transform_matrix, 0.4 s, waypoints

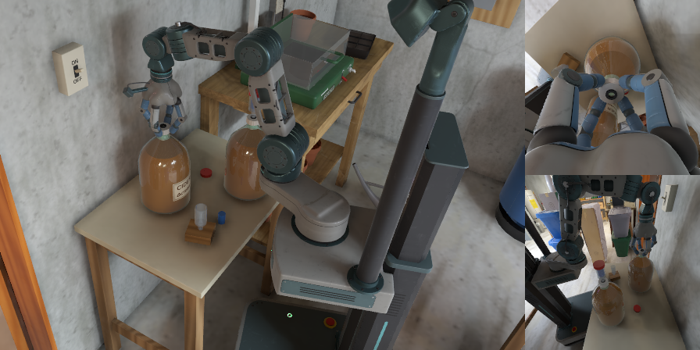R 554 -207 291, 0 0 -100, -11 -99 0, 37, tips 0 -30 157, 28 0 157, 0 26 157, -28 0 157. Base. Camera 162 996 1149, 5 -77 -63, -99 -14 9
matrix: 0.994 -0.114 -0.003 0.554 -0.114 -0.993 0.004 -0.207 -0.004 -0.003 -1.000 0.291; gripper: 0.037; thumb: 0.000 -0.030 0.157; index: 0.028 0.000 0.157; middle: 0.000 0.026 0.157; ring: -0.028 0.000 0.157
base: 0.000 0.000 0.000

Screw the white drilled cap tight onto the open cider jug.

matrix: 0.522 -0.853 -0.002 0.553 -0.853 -0.522 0.003 -0.207 -0.003 0.000 -1.000 0.289; gripper: 0.023; thumb: 0.000 -0.017 0.152; index: 0.009 -0.004 0.148; middle: 0.000 0.011 0.150; ring: -0.009 -0.004 0.149
